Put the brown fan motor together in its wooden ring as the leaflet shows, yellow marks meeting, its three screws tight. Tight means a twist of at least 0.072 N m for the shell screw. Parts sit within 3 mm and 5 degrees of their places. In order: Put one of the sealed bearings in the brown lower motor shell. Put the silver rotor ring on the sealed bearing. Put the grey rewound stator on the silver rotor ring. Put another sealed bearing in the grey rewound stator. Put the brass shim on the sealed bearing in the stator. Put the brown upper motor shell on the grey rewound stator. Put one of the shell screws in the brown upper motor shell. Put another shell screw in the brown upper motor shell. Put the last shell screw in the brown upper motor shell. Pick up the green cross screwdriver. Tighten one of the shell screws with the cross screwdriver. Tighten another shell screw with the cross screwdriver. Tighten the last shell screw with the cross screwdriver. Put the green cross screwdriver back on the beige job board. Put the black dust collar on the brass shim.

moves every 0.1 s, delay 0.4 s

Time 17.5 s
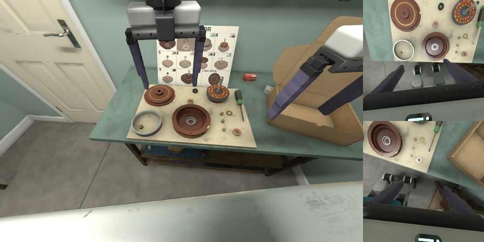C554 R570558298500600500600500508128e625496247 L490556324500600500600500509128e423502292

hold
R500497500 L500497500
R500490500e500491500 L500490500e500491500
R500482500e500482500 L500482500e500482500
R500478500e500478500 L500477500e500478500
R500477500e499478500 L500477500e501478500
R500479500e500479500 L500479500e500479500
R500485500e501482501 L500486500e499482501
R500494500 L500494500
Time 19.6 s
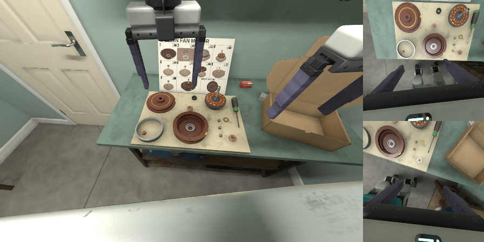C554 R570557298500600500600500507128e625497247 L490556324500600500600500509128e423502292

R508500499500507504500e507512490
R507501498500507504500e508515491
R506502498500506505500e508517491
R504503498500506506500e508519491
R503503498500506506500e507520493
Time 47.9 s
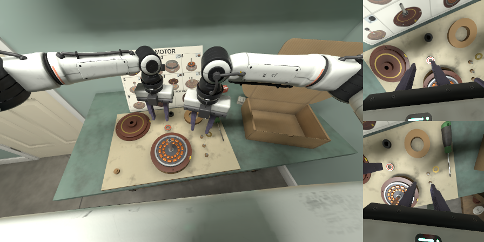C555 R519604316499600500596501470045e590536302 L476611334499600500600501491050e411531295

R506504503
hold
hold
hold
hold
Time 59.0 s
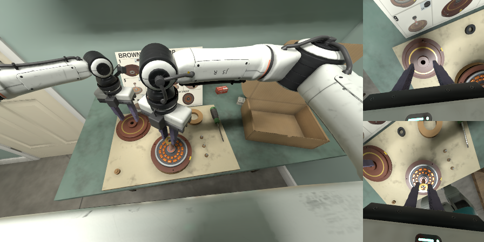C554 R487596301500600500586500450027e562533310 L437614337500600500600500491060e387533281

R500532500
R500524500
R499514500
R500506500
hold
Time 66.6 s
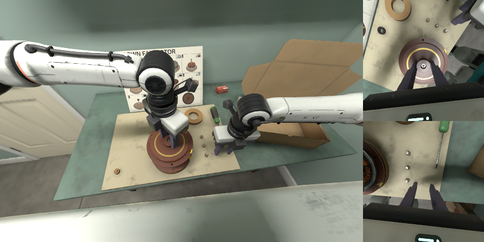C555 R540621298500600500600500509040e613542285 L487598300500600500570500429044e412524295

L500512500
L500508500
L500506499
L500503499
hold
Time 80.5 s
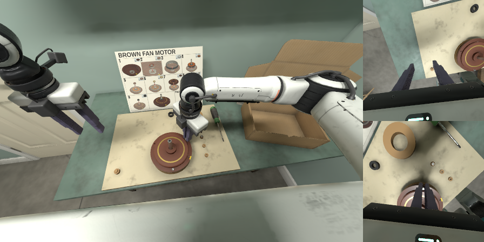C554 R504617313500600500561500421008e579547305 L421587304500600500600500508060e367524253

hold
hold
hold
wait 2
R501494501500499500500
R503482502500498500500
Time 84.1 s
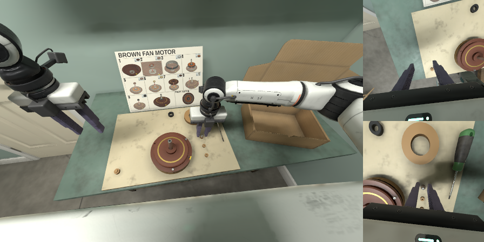C554 R522625322500600500600500505026e593547299 L421587304500600500600500508060e367524253

R500498500
R499489500500499500500
R494478499500496500500
R481470495500487500500
R468468491500478500500
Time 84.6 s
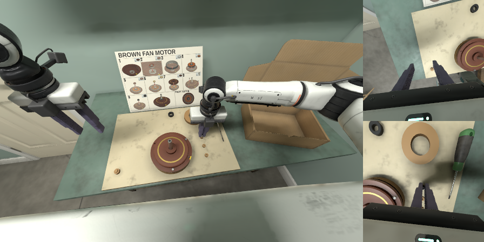C554 R522625321500600500600500505007e593547299 L421587304500600500600500508060e367524253

R460473489500474499500
R456479489500473499500
R453483488500473500500
R452487488500473501500
R451491487500474501500
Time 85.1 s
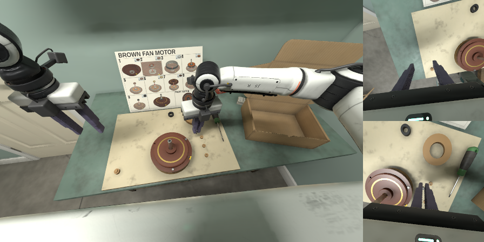C554 R509610318500600500594500534007e583541305 L421587304500600500600500508060e367524253

R452495488500475501500
R454505488500474500500
R457515489500475500500
R468521492501481501500
R480521495501488502500
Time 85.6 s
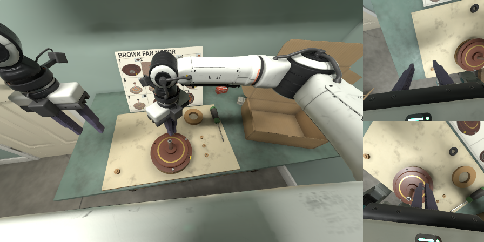C554 R485604312500600500569500573007e563538309 L421587304500600500600500508060e367524253

R490515498500494501500
R496506500
R499502500500499500500
hold
hold
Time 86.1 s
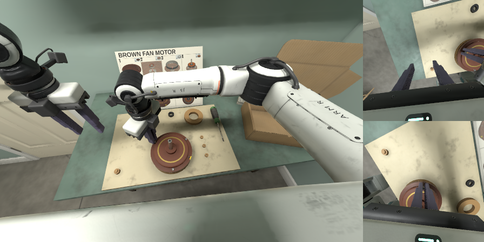C554 R468612308500600500539500592007e543541308 L421587304500600500600500508060e367524253

R500503500
R500506500500501500500
R500507500
R500506500
R500506500
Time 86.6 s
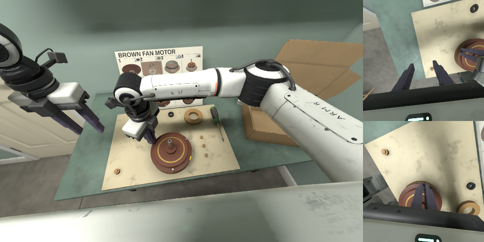C554 R467614308500600500538500593007e542542307 L421587304500600500600500508060e367524253

R500506500
hold
hold
hold
hold
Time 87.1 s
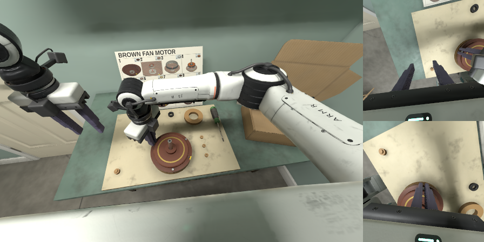C554 R467617308500600500538500592007e542544307 L421587304500600500600500508060e367524253

R500500499500500500540
R500500499500500500540
R500500499500500500540
R500501500500500500530
hold
hold
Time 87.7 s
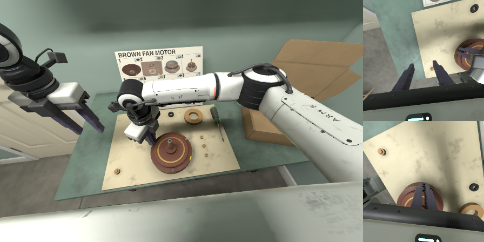C555 R467618308500600500538500592020e542544307 L421587304500600500600500508060e367524253

R501498500
R501486501
R504473504500503500500
R517470513500510500500
R532476523500517500500
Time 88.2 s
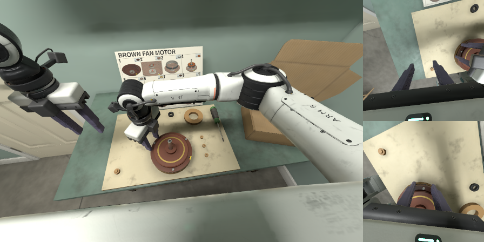C554 R467618308500600500538500592050e542544307 L421587304500600500600500508060e367524253

R542487531500520500500
R547498534499520500500
R550505532499520500500
R552509529500521499500
R552509528500521499500
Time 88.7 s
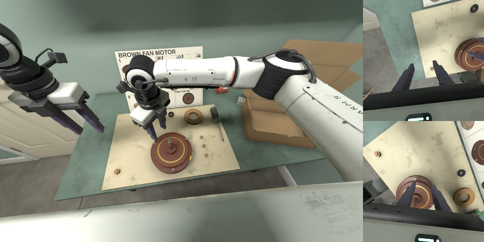C554 R477605315499600501555500584050e550538309 L421587304500600500600500508060e367524253

R552509527500520500500
R553509525500520500500
R555509523500520499500
R555509521500520499500
R554509519500520500500
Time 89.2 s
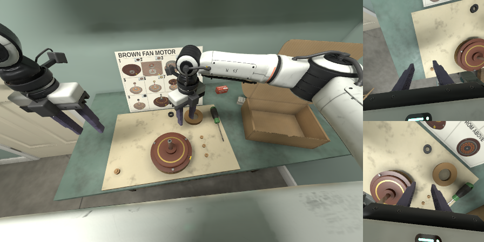C554 R509609333499600500585501553050e579539306 L421587304500600500600500508060e367524252

R546507516500516500500
R535505512500512499500
R519503506500507499500
R507501502
R502500501500501500500
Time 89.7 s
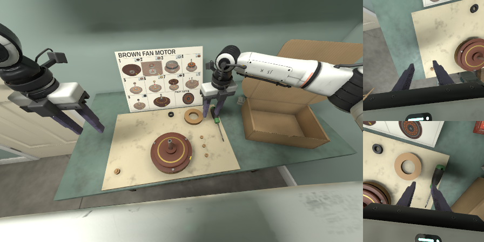C554 R536614344499600500598501521050e595541300 L421587304500600500600500508060e367524252

hold
hold
hold
R501515500
R502530500501501499500
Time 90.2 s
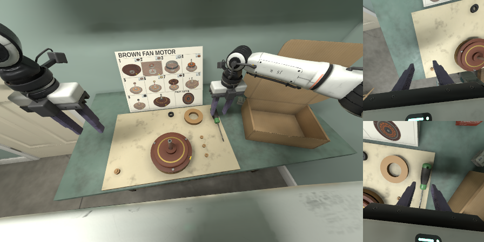C554 R543615346499600500599501512050e600541297 L421587304500600500600500508060e367524253

R501531500
R500523500
R500513500
hold
R500500500
hold
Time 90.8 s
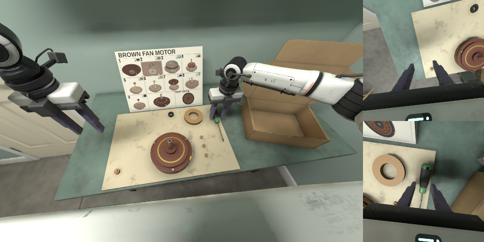C555 R543624346500600500599499511050e599545297 L421587304500600500600500508060e367524252

R500500500500500500460 L500500500500500500496
R500500500500500500460
R500500500500500500460
R500499500500500500461
hold
hold
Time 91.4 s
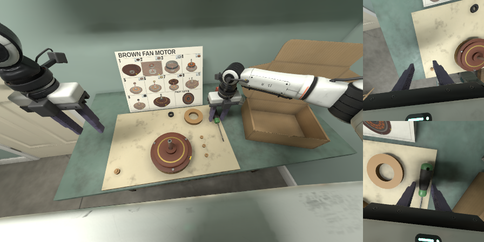C554 R544628346500600501599499511049e598546297 L421587304500600500600500508060e367524253

R500498500 L501499501500499500500
R500486500 L507494504498495498500
R498473500 L515488508496491496500
R493467497501498502500 L523482511495487494500
R485467494504494503500 L528478514494484492500
R474470492509488506500 L530477515493483492500
